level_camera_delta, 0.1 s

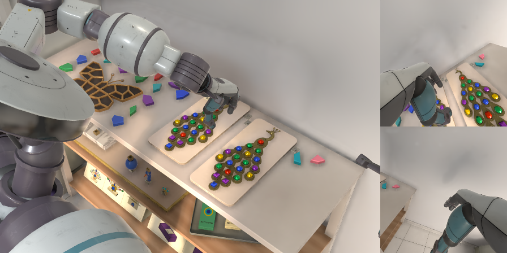R 451 819 581, 0 100 0, 77 0 64, 119, tips 21 -14 152, 30 130 154, 6 130 155. L 85 933 1012, 0 100 0, -67 0 -74, 42, tips 21 -16 147, 21 -101 149, 9 -55 92. Base. Camera 1083, -1 69 72, 100 1 0

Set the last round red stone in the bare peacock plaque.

done
